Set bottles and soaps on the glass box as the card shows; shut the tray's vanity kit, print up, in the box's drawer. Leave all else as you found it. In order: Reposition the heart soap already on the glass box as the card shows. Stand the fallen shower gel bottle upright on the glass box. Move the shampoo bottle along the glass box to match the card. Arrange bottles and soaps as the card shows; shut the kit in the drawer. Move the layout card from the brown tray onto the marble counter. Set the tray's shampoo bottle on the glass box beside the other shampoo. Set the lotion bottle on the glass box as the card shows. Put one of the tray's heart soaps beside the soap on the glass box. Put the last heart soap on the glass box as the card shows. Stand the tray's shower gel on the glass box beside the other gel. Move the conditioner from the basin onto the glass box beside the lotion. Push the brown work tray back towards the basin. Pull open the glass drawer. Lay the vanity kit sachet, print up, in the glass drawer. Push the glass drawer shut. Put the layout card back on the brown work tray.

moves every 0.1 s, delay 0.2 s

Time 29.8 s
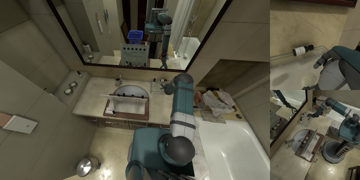C555 R585720417467583544580500561037t515511624i515583625m506544573e570600334 E508555

R512478536494494495500
R511482530495495496500t500506500i500495500
R508487523496496497500
R506491516498497498500i500495500
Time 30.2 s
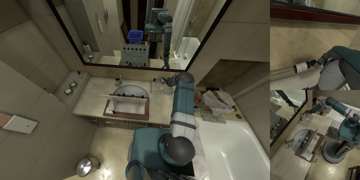C555 R590711430469589534574500567039t515510624i515584625m506544574e570601334 E508555

R503495508499498498500t500501500i500499500
R501498502t500501500i500498500m500500499
Ri500498500m500499500
Rt500501500i500497500m500500499
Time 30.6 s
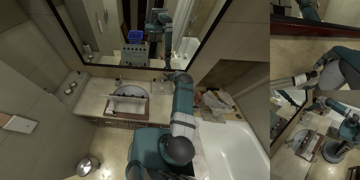C555 R592708436471591530572500570031t515515624i515579625m506544574e570603335 E508555

R500501500t500502500m500500501
R496507503t500500501i500499500
R492514508500499500500t500501500
R488521512500498500500
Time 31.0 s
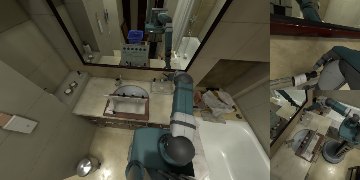C555 R591710437470591530571500570028t515516625i515577625m506544574e570604335 E508555

R486525513500498500500
R489523511500498500500
R494518507
R498512502
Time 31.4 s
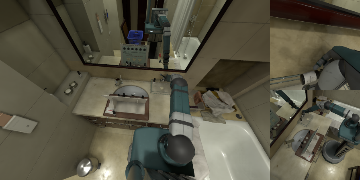C555 R586718441469591529569501572028t515517624i515577625m506544574e568617336 E508555

R499507498
R500502493
R500500488
R501499485
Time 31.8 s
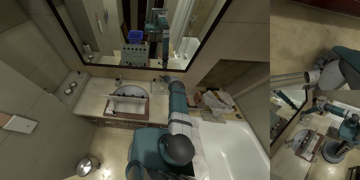C555 R586721441470591529569500572028t515517624i516578625m506544574e567619336 E508555

R501499485500501500500
R500499485
R500500486
R500501489
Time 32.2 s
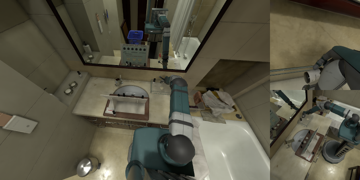C555 R586720435470591530570499572028t515517624i515577625m506544574e568612336 E508555

R500500491t500504500i500496500
R500495495499499499500t500502500i500497500m500500499
R502490498499497497500t500502500m500500498
R505489501499492492500t500502500i500498500m500500497
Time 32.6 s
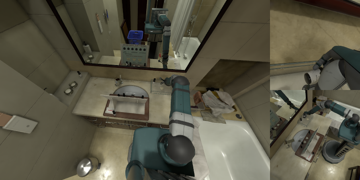C555 R586719431471591529569499572024t515519624i515574625m506544574e568608336 E508555

R507491501498488487500
R509491501497484484500i500498500m500500501
R510491501497482482500i500499500
R510492501497482480500m500500502
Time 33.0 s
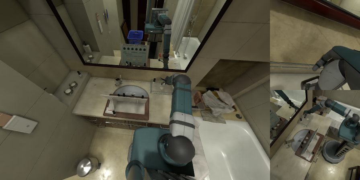C555 R589716431482596523556491582022t515521624i515573625m506544572e569605335 E508555

R510492501498482480500
R510491501497482480500m500500501
R510491500497482480500
R510492500497484481500
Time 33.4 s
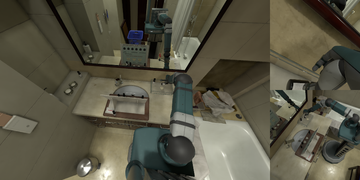C555 R595712431508598517524482595022t515521624i515572625m506543574e570603335 E508555

R509494500497485483500
R507495500498489487500
R504497500499492491500
R502498499499496495500
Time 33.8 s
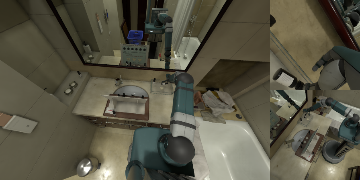C555 R599709431526595517502482598022t515521624i515572625m506543574e570601334 E508555

hold
hold
hold
R500505500500498498500
R499511500501496495500
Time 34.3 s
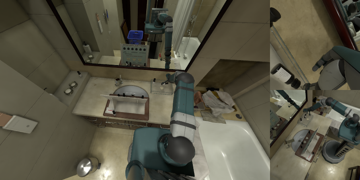C555 R600709431529594517498483599022t515521624i515572625m506543574e570601334 E508555

R498518499501493492500
R498522499501491489500
R499521499501492490500
R501519500501495493500
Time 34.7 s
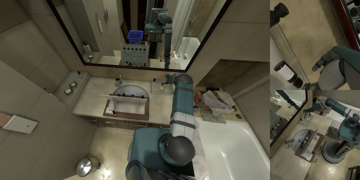C555 R599714431536591520489483598022t515521624i515572625m506543574e570606335 E508555

R503515501501498496500
R504513502t500505500i500495500
R505511503
R505511503i500495500
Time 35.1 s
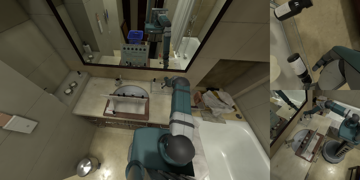C555 R600722431543587524481483597022t515521624i515572625m506543574e570613336 E508555

R503506502t500504500i500495500
Rt500504500i500495500
Rt500504500i500495500
R500500500t500504500i500495500
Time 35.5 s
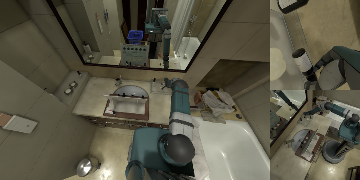C555 R602725432543587523482483597013t515527624i516566626m506543574e571617335 E508555

Rt500501499i500498499
Rm500500499
Rm500500498
R499494500499499500500t500501500
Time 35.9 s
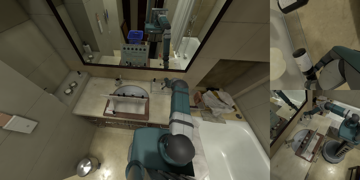C555 R602725432543587524482483597011t515528624i515564625m506543574e571617335 E508555

R498485499498499499500
R495473499496498499500
R493465497494496499500m500500499
R493460497492496498500
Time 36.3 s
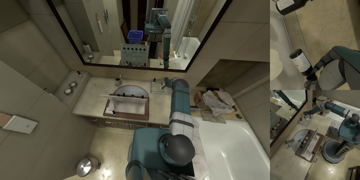C555 R601719432543587522480486597011t515527624i515563625m506544572e570611335 E508555

R493460497491495498500
R482469495492494498500
R467482493494493499500
R457496491497492499500
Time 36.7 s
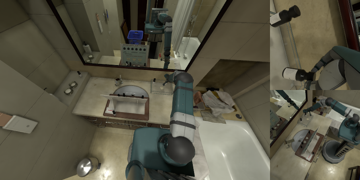C555 R598705431545588516473496596011t515527624i515563625m506544572e568595334 E508555

R455505492499493500500
R465512494500495500500
R478514496500497500500t501502500
R490511498i500499500
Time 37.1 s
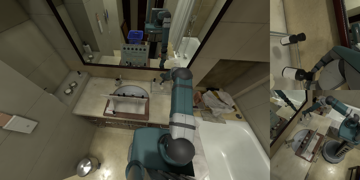C555 R581704427544588517463500593011t515527624i515563625m506544572e560591334 E508555

R495505499
R498500500500500500500t500502499
hold
R500500500
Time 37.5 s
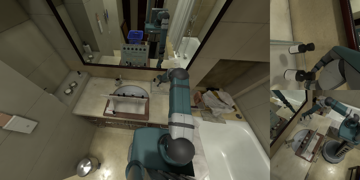C555 R577708426543588518461500592011t516528625i515564625m506544572e559592335 E508555

hold
R500500500499501501500
R500500500498503503500
R500501501498505505500
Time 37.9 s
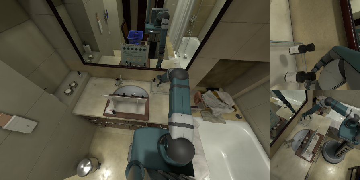C555 R577708426543588518461500592011t516528624i515564625m506544572e559592335 E508555

R500501501498505505500
R501503501499504504500
R502505500499503502500
R503505500500502501500
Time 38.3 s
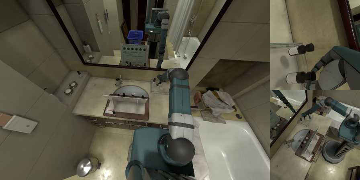C555 R576708427538591513467501594011t516528624i515564625m506544572e559593335 E508555

hold
R500502499
hold
hold
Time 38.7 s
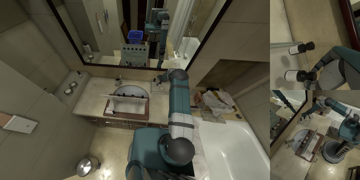C555 R577710427537592512469500595010t515528624i515564625m506544572e560595335 E508555

R501501501499503503500
R501501501499507506500
R502501501498511510500
R502500501498515513500
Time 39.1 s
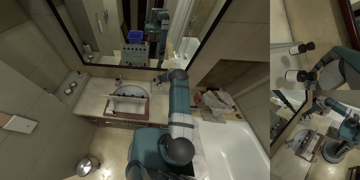C555 R577710427535593510472500596010t515528624i515564625m506544572e560595335 E508555

R503500501498519515500
R503501501499521516500
R504501501500522516500
R504501500501522516500
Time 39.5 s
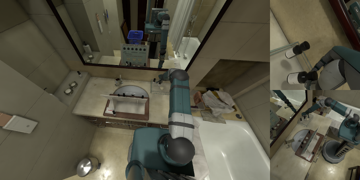C555 R577710427515599501500499600010t515528624i515564625m506544572e562596335 E508555

R504500499503522515500
R503501499504522515500
R503501499506521515500
R503502498507521515500
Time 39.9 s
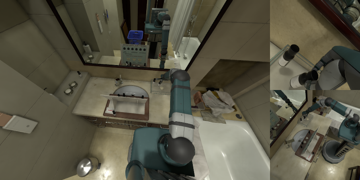C555 R578710426495600502528500596010t515528624i515564625m506544572e563596335 E508555

R503501497508521515500
R503501497509520515500
R502502497511519515500
R502502497513519515500
